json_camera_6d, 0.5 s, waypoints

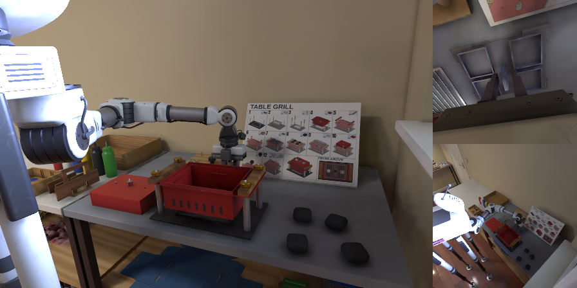R 53 119 984, 6 96 28, 91 6 -41, 28. Base. Camera 423, -6 -96 -28
{"arm": {"position": [0.053, 0.119, 0.984], "rotation": [0.407, -0.280, 0.869, 0.911, 0.059, -0.407], "gripper": 0.028}, "base": [0.000, 0.000, 0.000]}

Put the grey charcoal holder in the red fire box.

{"arm": {"position": [0.052, 0.120, 0.984], "rotation": [0.407, -0.274, 0.871, 0.911, 0.053, -0.409], "gripper": 0.000}, "base": [0.000, 0.000, 0.000]}
